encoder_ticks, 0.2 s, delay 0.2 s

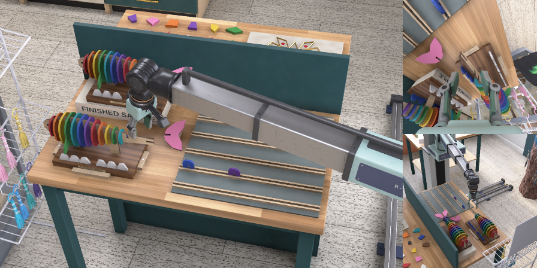R joints 14 93 214 214 -3 -82 16, 951 -234 141, 18 -10 -98, 50 87 0, 48. Torso joints 654. Base. Camera 412 955 1384, 20 -68 -70, -97 -25 -4
2205,3106,214,214,2013,1119,2232,48,654,0,0,2048

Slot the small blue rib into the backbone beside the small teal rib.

2209,3106,200,200,1995,1065,2443,48,654,0,0,2048
